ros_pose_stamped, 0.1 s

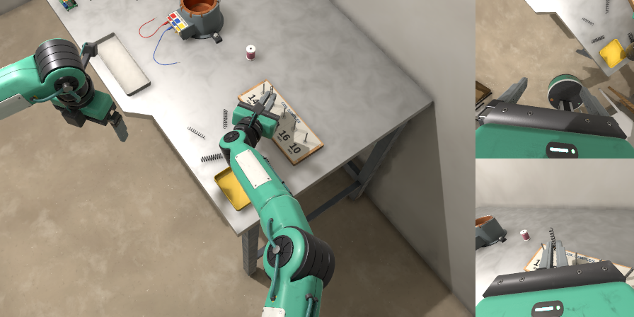R 915 7 96, 96 -7 -27, -7 -100 1, 7. L 601 289 294, 0 0 -100, 0 -100 0, 110. Camera 277 -171 1131, 39 17 -91, 36 -93 -2
right_pose: {position: {x: 0.9154, y: 0.0072, z: 0.0964}, orientation: {x: 0.797, y: -0.027, z: 0.602, w: 0.025}}
right_gripper: {position: 0.0072}
left_pose: {position: {x: 0.6008, y: 0.2892, z: 0.2939}, orientation: {x: 1.000, y: 0.000, z: -0.001, w: 0.000}}
left_gripper: {position: 0.1100}

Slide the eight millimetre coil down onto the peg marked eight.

right_pose: {position: {x: 0.9293, y: 0.0051, z: 0.0940}, orientation: {x: 0.797, y: -0.030, z: 0.603, w: 0.020}}
right_gripper: {position: 0.0047}
left_pose: {position: {x: 0.6009, y: 0.2891, z: 0.2938}, orientation: {x: 1.000, y: 0.000, z: 0.000, w: 0.000}}
